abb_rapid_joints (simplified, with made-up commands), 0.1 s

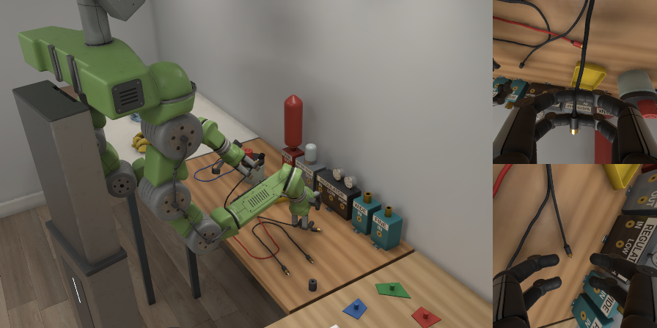R joints 5 -14 30 90 36 -89 1, 550 -202 82, 51 11 -85, 79 31 52, 40, tips 18 -28 131, 18 28 131, -18 28 131, -18 -28 131. L joints -20 -20 31 107 151 94 75, 508 44 163, 59 -20 -78, 16 98 -13, 0, tips 19 7 129, 18 -6 130, -18 -11 129, -18 11 128. Torso joints 741. Base. Camera -417 -1100 1061, 53 68 -51, 77 -64 -5
T_ROB_R: MoveAbsJ [5.4,-14.4,29.7,89.9,35.8,-89.1,0.6], v10, fine, tool0;
T_ROB_R: g_MoveTo 40.2;
T_ROB_R: Set_thumb [18.4,-28.1,130.8];
T_ROB_R: Set_index [18.4,28.1,131.0];
T_ROB_R: Set_middle [-18.4,27.7,130.7];
T_ROB_R: Set_ring [-18.4,-27.6,130.5];
T_ROB_L: MoveAbsJ [-20.2,-20.1,31.0,106.5,151.0,94.0,75.1], v10, fine, tool0;
T_ROB_L: g_MoveTo 0.0;
T_ROB_L: Set_thumb [19.0,6.8,129.4];
T_ROB_L: Set_index [18.4,-5.9,130.2];
T_ROB_L: Set_middle [-18.4,-11.4,128.5];
T_ROB_L: Set_ring [-18.4,11.0,128.5];
Set_torso [740.6];
Set_base [0.0,0.0,0.0];

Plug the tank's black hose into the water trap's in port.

T_ROB_R: MoveAbsJ [1.9,-5.2,32.0,78.9,38.8,-105.6,2.3], v500, fine, tool0;
T_ROB_R: g_MoveTo 40.1;
T_ROB_R: Set_index [18.4,28.0,131.1];
T_ROB_R: Set_middle [-18.4,27.8,130.6];
T_ROB_R: Set_ring [-18.4,-27.7,130.4];
T_ROB_L: MoveAbsJ [-20.2,-20.1,31.0,106.5,151.1,94.0,75.1], v10, fine, tool0;
T_ROB_L: Set_thumb [18.4,-13.7,111.0];
T_ROB_L: Set_index [18.4,25.7,100.2];
T_ROB_L: Set_middle [-18.4,19.2,104.5];
T_ROB_L: Set_ring [-18.4,-19.0,103.9];
